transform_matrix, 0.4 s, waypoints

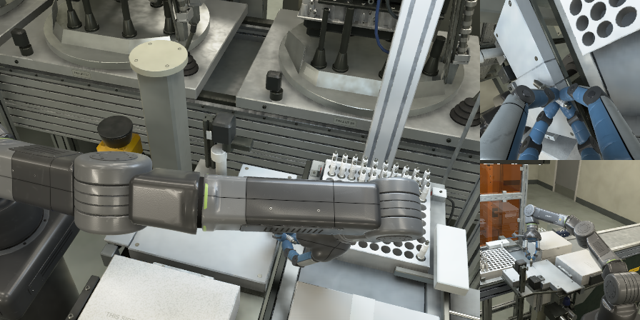R 101 -535 892, 29 54 -79, -90 -13 -41, 7, tips 0 -11 145, 11 -1 145, -1 12 145, -13 1 145. Camera -413 -591 1568, 69 20 -69, 28 -96 1
matrix: 0.321 -0.903 0.286 0.101 -0.834 -0.127 0.537 -0.535 -0.449 -0.411 -0.794 0.892; gripper: 0.007; thumb: 0.000 -0.011 0.145; index: 0.011 -0.001 0.145; middle: -0.001 0.012 0.145; ring: -0.013 0.001 0.145

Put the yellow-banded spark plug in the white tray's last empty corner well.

matrix: -0.014 -1.000 0.025 0.105 -0.966 0.020 0.257 -0.543 -0.257 -0.021 -0.966 0.941; gripper: 0.000; thumb: 0.000 0.001 0.137; index: -0.008 0.001 0.133; middle: 0.001 -0.008 0.133; ring: 0.008 -0.003 0.132
